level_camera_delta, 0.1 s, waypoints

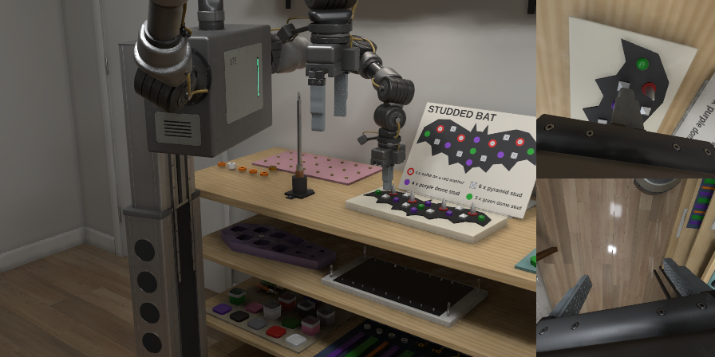R 98 228 1095, 0 100 0, 38 0 92, 110. L 343 612 1904, 0 100 0, 71 0 70, 0. Base. Camera 679, -1 29 96, 100 2 0

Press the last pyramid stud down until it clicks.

R499500500 L500481500500499500507 B500500500
